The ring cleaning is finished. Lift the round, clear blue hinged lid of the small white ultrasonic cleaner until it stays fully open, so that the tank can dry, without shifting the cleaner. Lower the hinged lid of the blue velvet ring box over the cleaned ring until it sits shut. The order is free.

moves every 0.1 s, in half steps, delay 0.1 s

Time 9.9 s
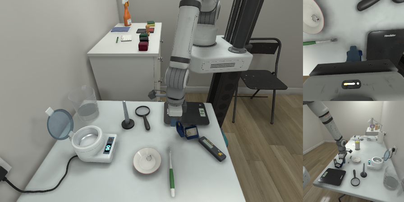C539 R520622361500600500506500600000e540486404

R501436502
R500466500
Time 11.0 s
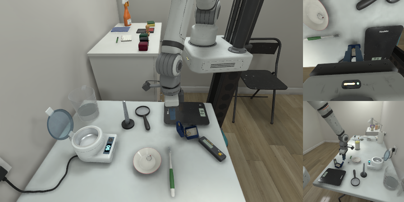C539 R519613361513599500506500600016e538479410

R492520501497500461540
R493520498498500463540
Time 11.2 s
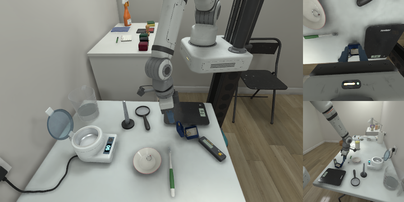C539 R518615361526596499505500600034e533483410

R493520498498500463540
R496520499498500463537
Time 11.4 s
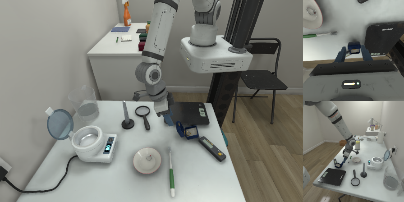C539 R518618361539592498505500600052e527488409

R496520501498500463500
R498522501498500463500
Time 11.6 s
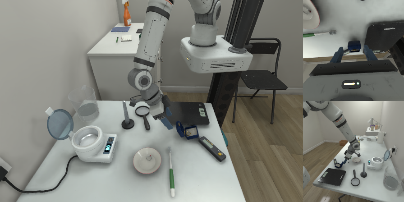C539 R517620361550586498505500600070e522494409

R502522499498498463500
R506518500498500469500
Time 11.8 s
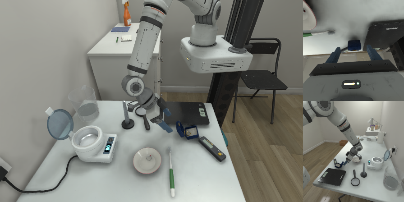C539 R517622361561579497505500600084e518501408

R508512499499500477500
R506506500498500488500
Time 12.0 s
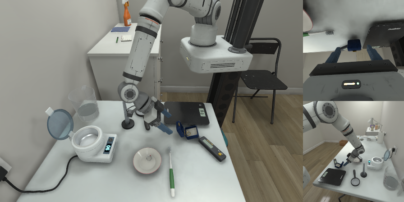C539 R518624361569572497505500600084e514508408

hold
hold
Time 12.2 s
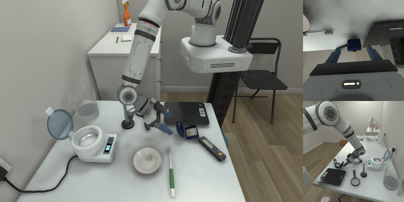C539 R518624361572570497504500600084e513511408

hold
R517508501500500500497
R532518500500500500496
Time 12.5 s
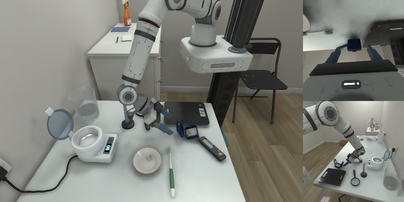C539 R518624361572570497504500600084e513511408

R542528500
R540532499500500500497
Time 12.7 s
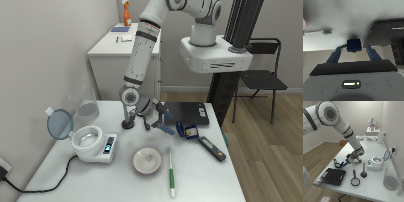C539 R521626361572570497504500600080e514511407

R534528499
R523518499500500500497
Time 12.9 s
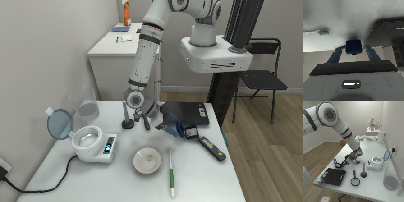C539 R525629361572570497504500600077e516512405

R511508501
R503502501500500500497
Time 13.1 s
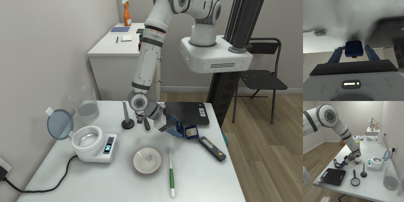C539 R528631360572569497504500600074e517513404

hold
R500500500500500500497
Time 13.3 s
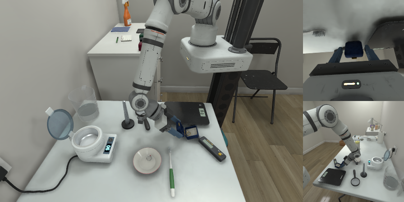C539 R528632361572570497504500600071e517513404

hold
R500500500500500500497
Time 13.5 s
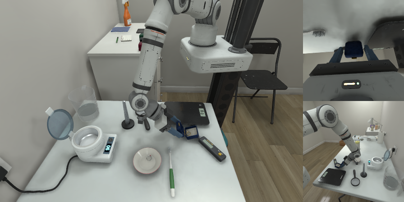C539 R528632361572569497504500600068e517513404

hold
R500498500500500500497
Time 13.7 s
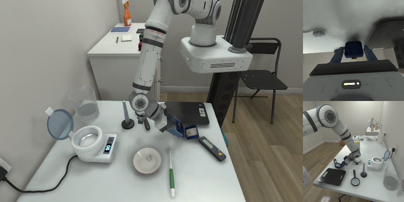C539 R528632361572569497504500600065e517513404

hold
R500500500500500500497
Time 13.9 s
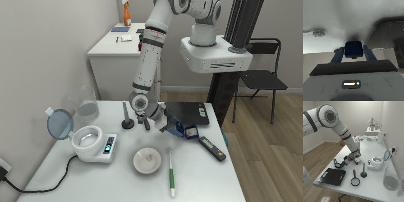C539 R528632361572569497504500600062e517513404

R500500500
R500500500500500500497
